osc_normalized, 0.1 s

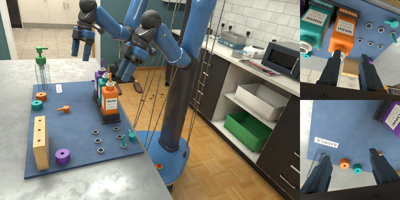R 535 -50 193, 24 9 -97, -34 94 0, 68. L 471 248 209, 45 -1 -89, 4 100 1, 34. Base. Camera 830 881 532, -54 -68 -50, -82 57 12

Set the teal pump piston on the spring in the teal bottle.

[0.000, 0.000, 0.000, 0.000, 0.000, 0.000, -0.45, 0.042, 0.141, -0.092, 0.001, 0.005, 0.078, 0.27, 0.000, 0.000, 0.000]
